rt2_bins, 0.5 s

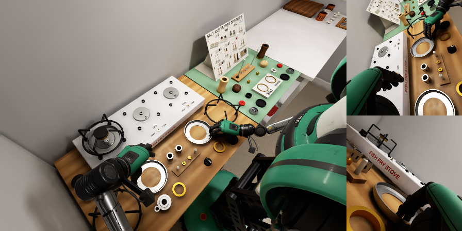R 314 -77 16, 50 29 -81, 71 40 58, 0, tips 15 40 122, 23 53 125, 6 54 124, -10 40 64, -21 40 58. L 346 324 243, 0 0 -100, -35 94 0, 96, tips 15 12 123, 21 -106 124, 4 -106 125, -13 -107 122, -28 -104 102. Base. Camera 157 390 790, 40 -43 -81, -71 -71 2

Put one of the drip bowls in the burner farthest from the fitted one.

0 131 127 185 128 128 128 255 128 128 128 128 127 128 128 127 128 128 128 125 128 128 125 128 128 128 128 128 128 0 128 128 128 128 128 128 128 128 128 128 128 128 128 128 128 128 128 128
